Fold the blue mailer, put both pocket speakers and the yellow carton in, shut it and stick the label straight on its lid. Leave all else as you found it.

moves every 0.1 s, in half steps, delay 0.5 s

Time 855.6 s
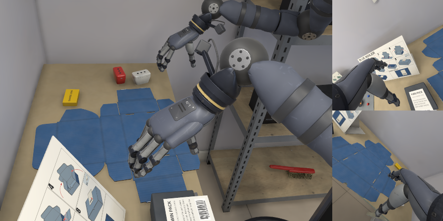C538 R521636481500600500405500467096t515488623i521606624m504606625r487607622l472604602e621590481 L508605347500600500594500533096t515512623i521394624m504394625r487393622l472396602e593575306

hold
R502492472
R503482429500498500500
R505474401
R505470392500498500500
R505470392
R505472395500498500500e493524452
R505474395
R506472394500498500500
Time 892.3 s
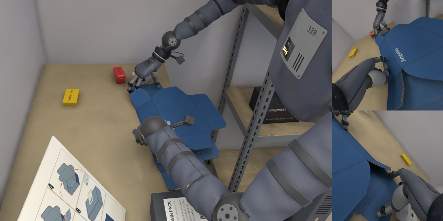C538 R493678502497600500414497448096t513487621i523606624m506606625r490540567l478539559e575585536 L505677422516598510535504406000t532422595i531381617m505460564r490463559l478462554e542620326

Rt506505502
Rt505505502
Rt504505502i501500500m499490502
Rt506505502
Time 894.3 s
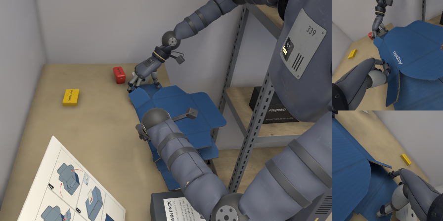C538 R493678502497600500414497448096t513487621i524606624m506606625r490540567l478539559e575585536 L508670420519598506533499405000t532423596i528416626m505460564r490463559l478462554e540619324

Rt505505501 L460516476507498490500i498486496
Rt503505502 L475512485i498492498
Rt505504502 L491508497501500499500
Rt503505502m499492502
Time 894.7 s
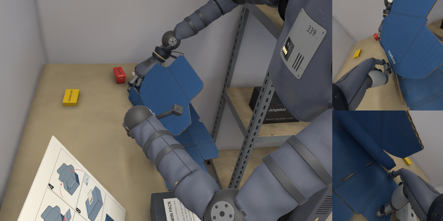C538 R493678502497600500414497448096t513487621i524606624m506606625r490540567l478539559e575585536 L498666417523597510532502405000t533423595i530410626m505460564r490463559l478462554e537615324

Rt506505502
R513532507t503505502
R513518507t505505501
R511502505t501505501i501500500
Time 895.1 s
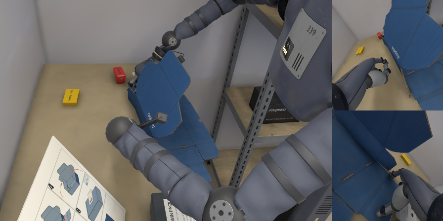C538 R493678502497600500414497448096t513487621i524606624m506606625r490540567l478539559e575585536 L492667413528595514533504406000t533422595i529391621m505460564r490463559l478462554e536615324

R510486504t505503501
R510472504500498497500t502501501m500490502
R516474507501482501500t500497501m500498500
R524484506502466504500t497497500i499500500m501505498
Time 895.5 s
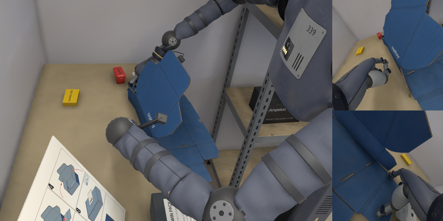C538 R493678502497600500414497448096t513488622i523606624m506607625r490540567l478539559e575585536 L492668413528595514533505406000t533422595i529390621m505460564r490463559l478462554e536615324

R526492508502458504500t499497500m501507498
R523492505502456507500t499499500
R521494504500456508500m500503500
R520494502502458507500
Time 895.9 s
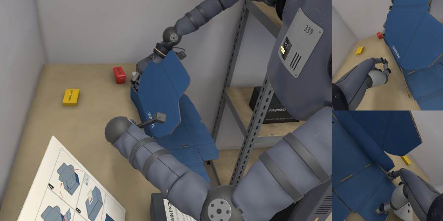C538 R496674503499600500416499447096t517491623i524606624m505599627r490540567l478539559e576581538 L492668413528595514533504406000t533422595i529390621m505460564r490463559l478462554e536615324

R517496499500458506500t500499500m500501500
R515496498500456506500
R514498497502456507500
R511498494502458507500
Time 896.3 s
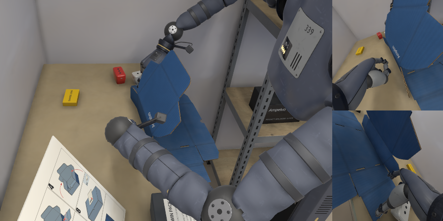C538 R501672504495600500436497424096t515488623i523605624m506605625r490540567l478539559e578578539 L492668413528595514533504406000t533422595i529390621m505460564r490463559l478462554e536615324

R510500493502458504500
R508500483502458504500
R513502460504460504500
R519502433506462503500e484514493
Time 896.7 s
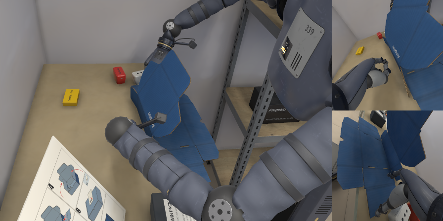C538 R504671504490600498463495407096t515487623i523605624m506606626r490540567l478539559e579580538 L492668413528595514533504406000t533422595i529390621m505460564r490463559l478462554e536615324

R524502410504464501500e481518491
R523502399504466501500e481526488
R522508400503476500500
R517512409
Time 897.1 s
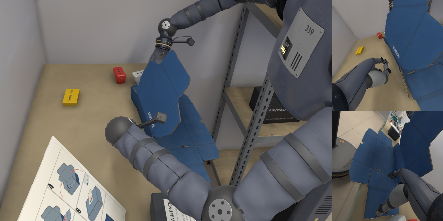C538 R506671501487599496494495400096t515488623i523605624m506606626r490540567l478539559e577584537 L492668413528595514533504406000t533422595i529390621m505460564r490463559l478462554e536615324

R511516412500498500500
R506522421 L504500498501500496500
R500526450 L515502492504498484500
R492528482 L529504486506498470500
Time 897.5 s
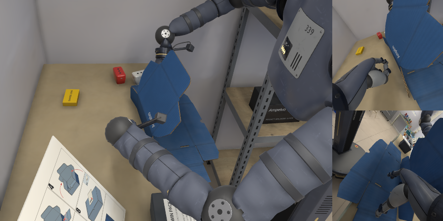C538 R511671482487599496520499402096t515488623i523605624m506606626r490540567l478539559e574588535 L492668413528595514533504406000t533422595i529390621m505460564r490463559l478462554e536615324

R490530496 L536504485509498464500e508504494
R489528498500500497500 L535502486509498467500
R490528499507500484500 L519502491505498480500
R490528499512500473500
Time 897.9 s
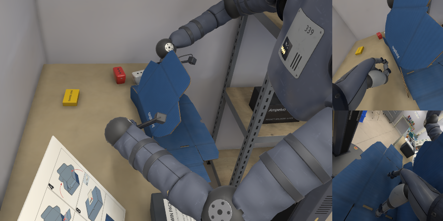C538 R513675464487599496523499403096t515488623i523605624m506606626r490540567l478539559e571596530 L493668413530594515533504406000t533422595i529390621m505460564r490463559l478462554e536615324

R489528500516500466500t499503501i500501500m497501502
R492528500517500464500m496501502
R494528500519500465500t497504501 Li502502500
R497530500520500467500t496503501m495501503
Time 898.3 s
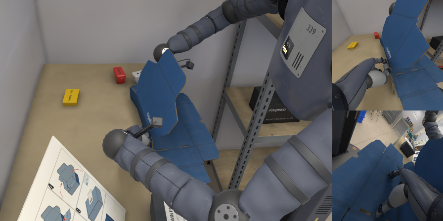C538 R512678463489599494523497403096t516486622i523605624m508606624r490540567l478539559e569601527 L501668410550584521536501407000t533422595i528390621m505460564r490463559l478462554e538616323

R497532500521500465500t495503501m494501504
R500532500523500464500 Li503502501
R503534500526498464500 Li503503501
R504534501524498468500t497502500
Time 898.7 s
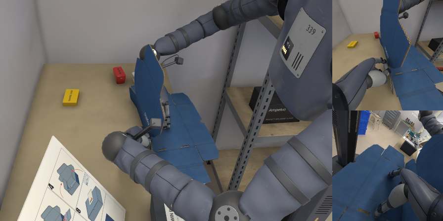C538 R511678462513599500523497403096t518486623i523606624m509606623r490540567l478539559e560605522 L501668410551583521536501407000t533422595i527389621m505460564r490463559l478462554e539616323

R507534501522498479500m492501504
Rm491500504l501500500 L510498507501506499500t502501501i505504502
Rt499500500 L506498508t502500500i505502501
Rt501499500m488499503
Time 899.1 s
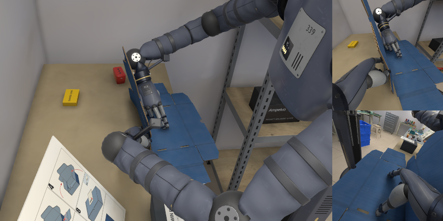C538 R509677462537593506523497403096t515488623i524606624m510606624r490540567l478539559e550608514 L500668410551583521537501407000t532422594i527389621m505460564r490463559l478462554e539616323

Rm487498503 Lt502499500i506498499
Rt502498499m486498503
Rt502498499m485497503 Lt502499499i506496499
R507534504516502501500m484497503 Li506496498
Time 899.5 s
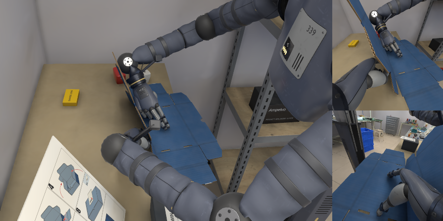C538 R510677462547588510524498403096t512490623i524606624m513608625r490540567l479539559e545609508 L500668409552583521537501407000t532423595i527394623m505460564r490463559l478462554e539616323

R509532505510504515500m484496503 Li506495498
R510532507508504529500m483496502 L500498511500504503500i506496498
R511532505505504535500m482495502 L489498515498502514500t499500500i505494498
R510532504506504538500m481494502e547486544 L476498516494502527500i503496498
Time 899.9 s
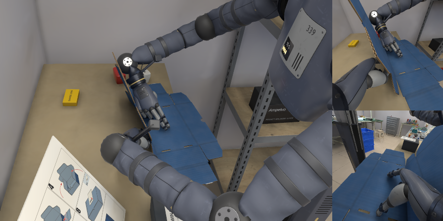C538 R510677462547588510525497403096t514489623i524606624m513608625r490540567l479539559e544610508 L500668409552583521537501407000t533422595i528394623m505460564r490463559l478462554e539616323

R507530504504504539500m481493503 L471500517493500531500i500497499
R504532504501504540500t501501501m481493503 L471502514492500529500i496501500
R502532504501506540500m481491502 L480502506495500517500i495502501
R500532506503506535500t501503501 L490502502
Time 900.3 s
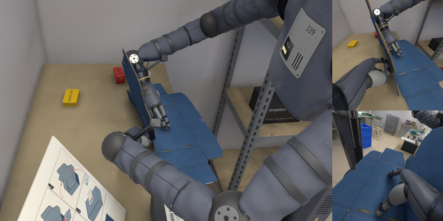C538 R510678462535594505524496403096t515488622i524606624m512609625r490540567l479539559e549609512 L500668410550584520536501407000t534422594i532391622m505460564r490463559l478462554e538616323

R500530508505506521500t500505501m492488502
Rm497488502 L494504503
Rt501505501i500499500m501487503
Rt500501500m503487503
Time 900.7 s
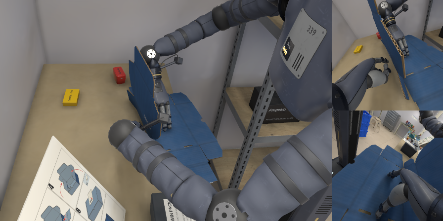C538 R511678462508600497525495403096t515485621i524606624m501611625r490540567l479539559e559605521 L495668413532594516535504407000t533422594i531388621m505460564r490463559l478462554e537615323

Rt499499500m505487504
Rm506487504
Ri500498501m507486504 L497502500
R500528511508500497500t497500500m508486503
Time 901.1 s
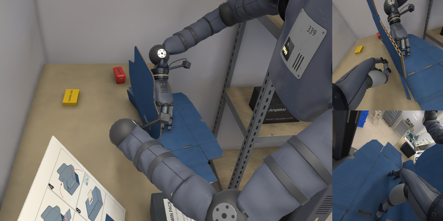C538 R511678462494600495524497403096t515485621i524607624m492610624r490540567l479539559e566602526 L495668413531594515536504407000t533422594i529390621m505460564r490463559l478462554e537615323

Rt496501500m508486503
Rm509485503
Rt495501500i499499500m509485503
Rt495502500m509484503 L497502500
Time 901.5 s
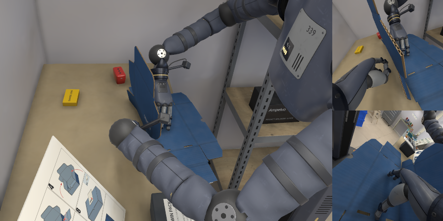C538 R511678461494600495522496403096t517484620i524606624m494608625r490540567l479539559e566602526 L495668413531594516536504407000t533422594i529390621m505460564r490463559l478462554e537615323

R507520512m509483503 L502504477502496504500
R507504512t496502501m509484503 L508510442503492508500
R507490510i500498501m508484503 L517512417503490511500
R504478507t500501501i500500501 L525508411505490513500
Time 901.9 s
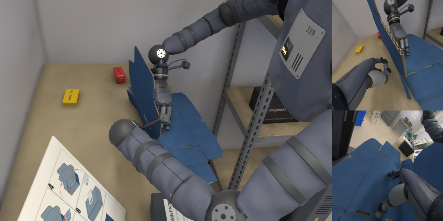C538 R510678461494600495522496402096t517483620i524606624m497609625r490540567l479539559e566603525 L495668413531594516536504407000t533422594i529390621m505460564r490463559l478462554e537615323

R496472521506506500500t502502502i500501500m503494500 L534504411503492514500
R483474547501520501500t503502502m499509499 L539500408499496516500
R477484566499530501500t503502502m498513498 L545496414496498516500e562466419
R474494572497534500500m497513498 L548494425495500514500
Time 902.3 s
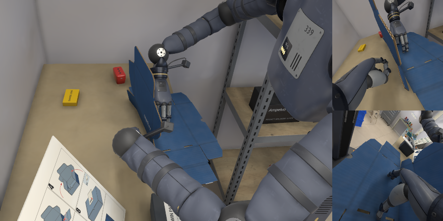C538 R510678462495600495522497402096t512485620i523605624m505602626r490540567l479539559e566602526 L496669405526595518539506408000t533422594i529390621m505460564r490463559l478462554e541616316

R474506572497534500500 L551496454495502514500
R475518570497534500500 L554498493495502517500
R482518552499524501500 L569500526492502520500
R492510523 L589500545492504520500
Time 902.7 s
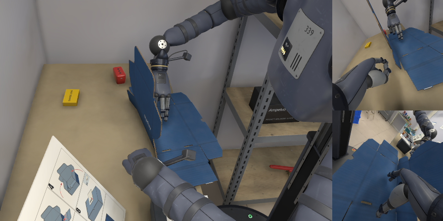C538 R509672469494600498513499401096t514487623i523605624m508597627r490540567l479539559e568597529 L503669385514597520542512410000t533422594i529390621m505460564r490463559l478462554e555614298

R499502504501502501500 L604498556492504520500
R500500500 L607498561492502520500
L600498563494502521500
L588500564495502520500
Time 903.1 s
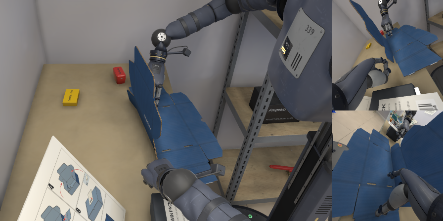C538 R503674484494600497488497401096t515488623i523605624m506606625r490540567l479539559e572593533 L514669378502599516540514409000t533422594i529390621m505460564r490463559l478462554e566608286

L577500570495502517500
L568502580493500516500
L560504591495500514500
L553506599495500514500
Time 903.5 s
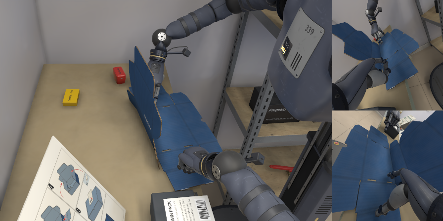C538 R503675485493600498486497401096t515488623i523605624m506606625r490540567l479539559e573592533 L535668390488599510536514408000t533422594i529390621m505460564r490463559l478462554e579616289

L543508600496502516500
L532510598496502516500
L519520594496500516500
L509530590498500514500
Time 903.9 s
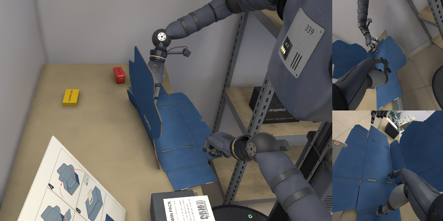C538 R503675485493600498486497401096t515488623i523605624m506606625r490540567l479539559e573592533 L551668406476597507534515407000t533422594i529390621m505460564r490463559l478462554e594628302

L502528565499500510500
L501514528499500504500
hold
hold
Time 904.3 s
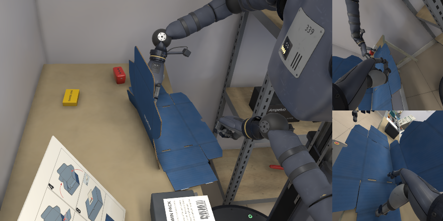C538 R503675486493600498486497401096t515488623i523605624m506606625r490540567l479539559e573592533 L559670428465594504532515406000t533422594i529390621m505460564r490463559l478462554e605637324

hold
hold
hold
L501498499
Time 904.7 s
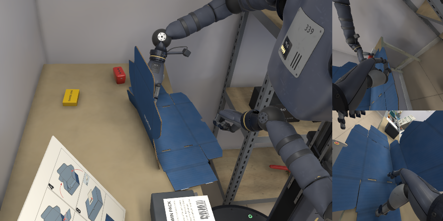C538 R503675486493600498486497401096t515488623i523605624m506606625r490540567l479539559e573592533 L559674439460591502531515406000t533422594i529390621m505460564r490463559l478462554e608639338

R500500500
hold
hold
R500504500 L500504500
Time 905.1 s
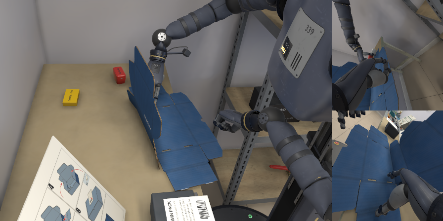C538 R503675486493600498486497401096t515488623i523605624m506606625r490540567l479539559e573592533 L559674438460592502531516406000t533422594i529390621m505460564r490463559l478462554e608639338

R500514500 L496520499497500503500
R503526500 L493538499495500506500
R503532500 L490548499493498507500
R501532501 L489544500493498507500
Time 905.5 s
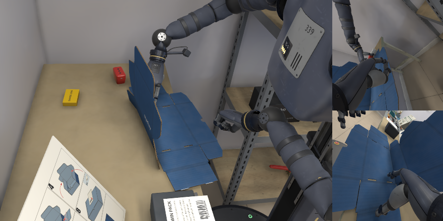C538 R503675486493600498486497401096t515488623i523605624m506606625r490540567l479539559e573592533 L560674438460591502531516406000t533422594i529390621m505460564r490463559l478462554e608639338

R503532503 L483522498
L476498497499500501500e480506495
Rt500503501 L476476497
R503532506 L482460499
